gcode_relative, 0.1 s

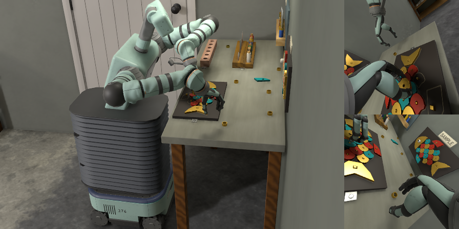R 526 -329 83, 0 0 -100, 76 65 0, 44, tips 12 11 105, 18 68 105, 3 68 105. L 418 -123 59, 0 1 -100, -66 75 1, 28, tips 13 -18 105, 18 -59 105, 3 -59 105. Base. Camera 739 -1759 897, -22 84 -50, 97 22 -6

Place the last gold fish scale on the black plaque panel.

T1 G91 G1 X0.0 Y0.0 Z0.0 A0.0 B0.0 C0.0 S44.7
T2 G91 G1 X-3.3 Y-6.1 Z-3.9 A0.0 B0.0 C0.0 S13.4
